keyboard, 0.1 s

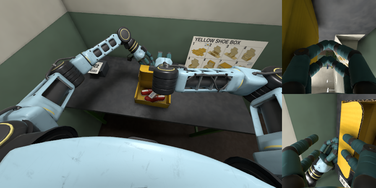R 101 322 354, 16 50 85, -9 86 -50, 46, tips 19 -28 131, 19 34 132, -19 34 132, -19 -28 131. L 62 414 447, 69 71 -13, 18 0 98, 0, tips 18 4 131, 19 -6 131, -19 -8 129, -19 2 130. Base. Camera 586, 0 87 50, 100 0 0

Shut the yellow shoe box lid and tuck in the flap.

R> a1 f7 s6 k1 z2 L> a1 r1 s6
